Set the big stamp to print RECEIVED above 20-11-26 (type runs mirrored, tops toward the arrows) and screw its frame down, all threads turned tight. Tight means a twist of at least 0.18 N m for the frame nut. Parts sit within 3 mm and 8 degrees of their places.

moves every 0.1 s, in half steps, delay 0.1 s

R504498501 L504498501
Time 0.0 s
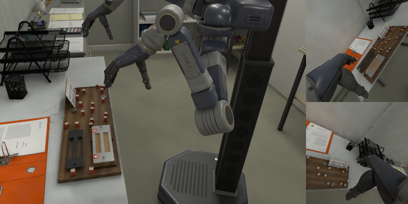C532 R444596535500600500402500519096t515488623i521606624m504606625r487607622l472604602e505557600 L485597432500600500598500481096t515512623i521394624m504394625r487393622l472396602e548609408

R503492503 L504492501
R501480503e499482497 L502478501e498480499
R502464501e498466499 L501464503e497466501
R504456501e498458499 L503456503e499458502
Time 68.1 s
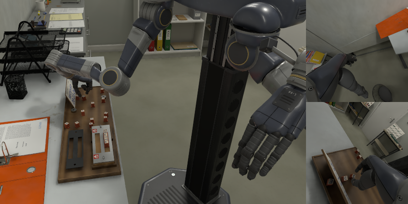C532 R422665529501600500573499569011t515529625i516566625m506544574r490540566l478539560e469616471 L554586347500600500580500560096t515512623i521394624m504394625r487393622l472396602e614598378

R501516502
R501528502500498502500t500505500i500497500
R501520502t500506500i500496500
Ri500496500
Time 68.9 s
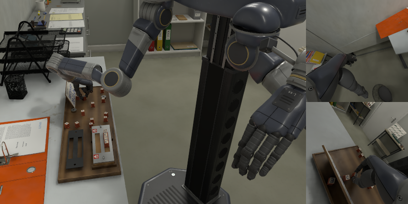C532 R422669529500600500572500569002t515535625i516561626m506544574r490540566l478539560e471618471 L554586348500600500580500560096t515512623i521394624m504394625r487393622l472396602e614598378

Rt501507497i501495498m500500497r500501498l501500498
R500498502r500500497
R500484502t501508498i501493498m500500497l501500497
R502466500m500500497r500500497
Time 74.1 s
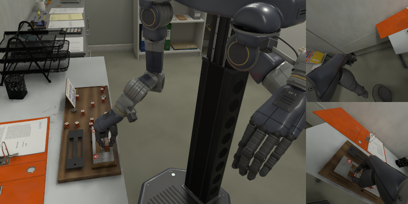C532 R463664439502600500402502480004t515534625i516561626m507544566r490541559l478540554e505639517 L554586347500600500580500560096t515512623i521394624m504394625r487393622l472396602e614598378

Rt500495500m500499503r500500502l500499502
Ri500501500m500498504r500499505l501498503
Rt500498499m500499504l501498503
Rt500500499m500499503r500499504l501499503
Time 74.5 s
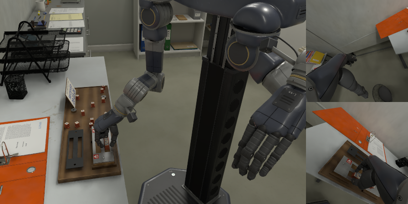C532 R463664439502600500402502480010t515529625i515566626m507543569r490541561l478539555e505639517 L554586347500600500580500560096t515512623i521394624m504394625r487393622l472396602e614598378

R501496502
R501480504m499500502r500500502
R498468508500498500500t500499500m499500502l500500501
R492474531500486500500m500501502e460496537
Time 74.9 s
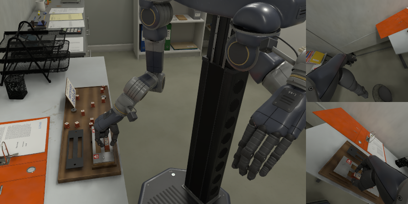C532 R464663439502600500402502480009t515529624i515565626m507542571r490540565l479538558e507639516 L554586347500600500580500560096t515512623i521394624m504394625r487393622l472396602e614598378

R487486559500474502500l500501501e403482597
R484494578500466500500m500501501e403462628
R483498591500458500500m500501501e436440645
R484500601500452500500e480420658
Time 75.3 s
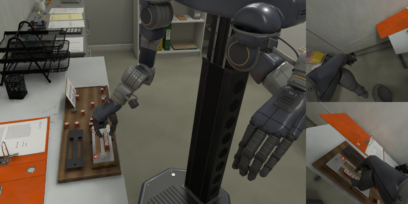C532 R461659449501600500407501464011t515528624i516565626m507543573r490540566l479539559e492635533 L553586347500600500580500560096t515512623i521394624m504394625r487393622l472396602e614598378

R486502612500448498500e523402659
R484502618500444498500e553382648
R484500611500446500500e556376620
R481498598498454500500e537378588
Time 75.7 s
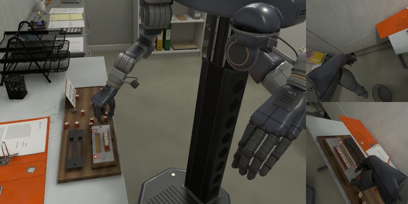C532 R457659473501600501428502431011t515528624i516565626m507544574r490540566l479539559e495614567 L554586348500600500580500560096t515512623i521394624m504394625r487393622l472396602e614598378

R481498590498458500500e521386563
R481500582500464500500e537432534
R484500572500468500500e553478511
R489500567498468500500e550500498
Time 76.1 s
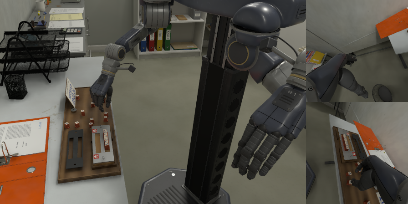C532 R453659493501600501454502411011t515528624i516565626m507544574r490540566l479539559e503592581 L553586348500600500580500560096t515512623i521394624m504394625r487393622l472396602e614598378

R487500573500464500500e540506496
R483500591500454500500e532520490
R480500609500444500500e519538482
R478500618498440500500e497548479
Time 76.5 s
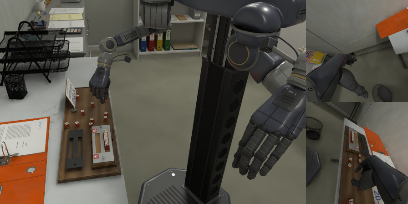C532 R450659510500600501480501402011t515528624i516565626m507544574r490540566l479539559e513593580 L554586348500600500580500560096t515512623i521394624m504394625r487393622l472396602e614598378

R479500623498440500500e472546478
R479502623500440498500e453538482
R480504619502440499500e439524488
R480510610502444499500e435496502
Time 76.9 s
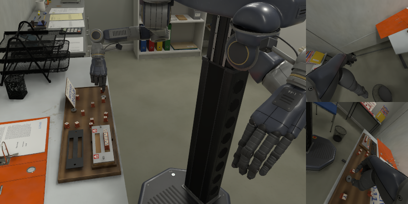C532 R445659537499600499524500403011t515528624i516565626m507544574r490540566l479539559e509603576 L554586348500600500580500560096t515512623i521394624m504394625r487393622l472396602e614598378

R482518594502454499500
R489530557502472499500
R498534522502488499500
R503522505
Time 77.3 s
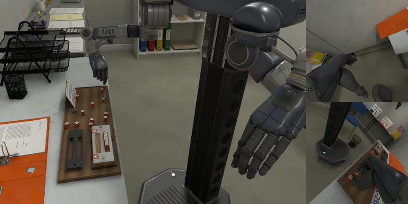C532 R441662556500600499554499416011t515528624i516565626m507544574r490540566l479539559e498601577 L553586348500600500580500560096t515512623i521394624m504394625r487393622l472396602e614598378

R502506500502498500500
hold
R500500500
hold
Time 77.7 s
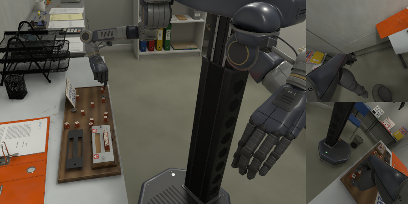C532 R441665557500600499556499417011t515528624i516565626m507544574r490540566l479539559e497602576 L553586348500600500580500560096t515512623i521394624m504394625r487393622l472396602e614598378

hold
hold
R502500499
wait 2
R500502500
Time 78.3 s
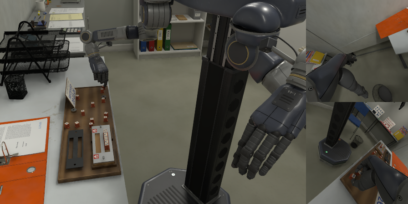C532 R441665557500600500556500417011t515528624i516565626m507544574r490540566l479539559e497602576 L553586348500600500580500560096t515512623i521394624m504394625r487393622l472396602e614598378

R500514500
R502526500t500504500i500494499
R502520500i500494500
Rt500504500i500494500
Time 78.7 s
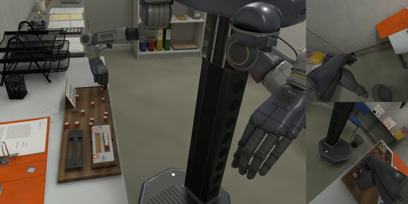C532 R441669557500600500556500417008t515530624i516562625m507544574r490540566l479539559e496603575 L553586348500600500580500560096t515512623i521394624m504394625r487393622l472396602e614598378

Rt500504500i501495500
Rt500504500i501494500
Rt500501500i501497499
Rt500505498i501493497m500500498r500500498l500500499
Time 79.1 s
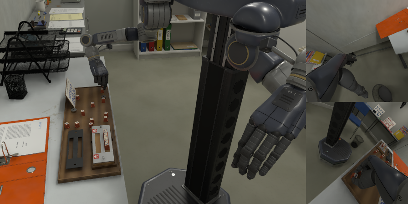C532 R441669557500600500556500417003t515532625i516558627m507544574r490540566l479539559e496603575 L553586348500600500580500560096t515512623i521394624m504394625r487393622l472396602e614598378

Ri501494497m500500497r500500497l500500497
R501498502t501508498i501493498m500500497
R502482500m500500497r500500497
R500460498m500500497r500500497l501501498
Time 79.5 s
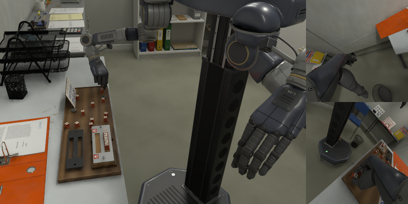C532 R441669557500600500556500417003t515533624i516557625m507544571r490540563l479539557e496603575 L553586348500600500580500560096t515512623i521394624m504394625r487393622l472396602e614598378

R503438488500506500500m500500497l501501498
R507430471502514500500
R515454432502528500500m500500497r500501498l500501498
R521484394504544501500
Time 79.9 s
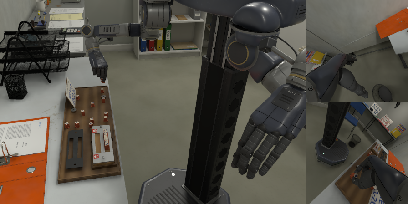C532 R442656552499600501549501413003t515533624i516557626m507544568r490540561l479540555e500600577 L553586348500600500580500560096t515512623i521394624m504394625r487393622l472396602e614598378

R524498374504552501500
R525498372504554501500
R524500374504554499500
R524500374504554499500
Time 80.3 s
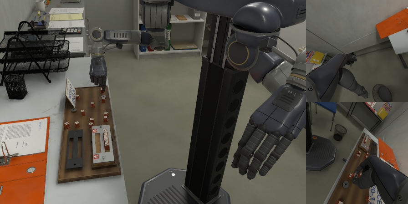C532 R447656525500600505512505401003t515533624i516557626m507544566r490541559l479541553e511610571 L554586348500600500580500560096t515512623i521394624m504394625r487393622l472396602e614598378

R524498374504552499500
R522498375502552499500
R522500375502554499500
R522498375502554499500
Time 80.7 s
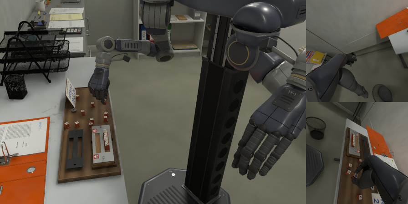C532 R452656497504600508473509404003t515533624i516557626m507544566r490541559l479541553e516620561 L554586348500600500580500560096t515512623i521394624m504394625r487393622l472396602e614598378

R522498375503554497500
R522498375503554497500
R521500377505554497500t502507498r499501500
R521500379505554497500
